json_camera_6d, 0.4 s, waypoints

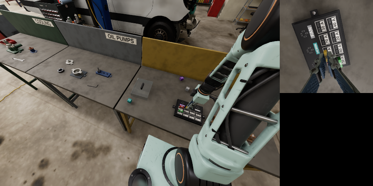R 354 97 665, -1 59 81, -39 74 -54, 8. Base. Camera 677, 0 -58 -81
{"arm": {"position": [0.354, 0.097, 0.665], "rotation": [0.921, 0.317, -0.225, -0.389, 0.744, -0.544], "gripper": 0.008}, "base": [0.000, 0.000, 0.000]}

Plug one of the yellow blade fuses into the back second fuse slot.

{"arm": {"position": [0.355, 0.102, 0.672], "rotation": [0.921, 0.317, -0.225, -0.388, 0.744, -0.544], "gripper": 0.000}, "base": [0.000, 0.000, 0.000]}
